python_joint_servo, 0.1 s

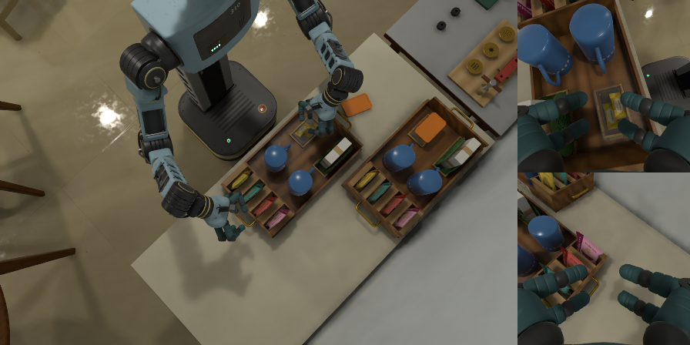R joints 16 26 20 118 51 -98 54, 518 -332 1002, 63 32 -71, 60 -78 18, 33, tips 19 -25 110, 19 24 109, -19 24 109, -19 -24 109. L joints 25 13 -25 106 54 -101 27, 445 28 895, -1 -55 -83, -96 23 -15, 33, tips 19 25 110, 19 -25 110, -19 -25 109, -19 25 109. Torso joints 683. Base. Camera 569 -303 2021, -11 10 -99, 70 71 -1
right.servo_j([0.276, 0.459, 0.349, 2.053, 0.884, -1.717, 0.938])
right.gripper.move(0.033)
right.move_thumb(0.019, -0.025, 0.110)
right.move_index(0.019, 0.024, 0.109)
right.move_middle(-0.019, 0.024, 0.109)
right.move_ring(-0.019, -0.024, 0.109)
left.servo_j([0.441, 0.228, -0.432, 1.851, 0.944, -1.766, 0.474])
left.gripper.move(0.033)
left.move_thumb(0.019, 0.025, 0.110)
left.move_index(0.019, -0.025, 0.110)
left.move_middle(-0.019, -0.025, 0.109)
left.move_ring(-0.019, 0.025, 0.109)
torso.move(0.683)
base.move(0.000, 0.000, 0.000)

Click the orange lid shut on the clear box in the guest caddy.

right.move_thumb(0.019, -0.024, 0.110)
right.move_middle(-0.019, 0.025, 0.109)
right.move_ring(-0.019, -0.025, 0.109)
left.servo_j([0.485, 0.265, -0.472, 1.839, 0.974, -1.758, 0.277])
left.move_ring(-0.019, 0.024, 0.108)
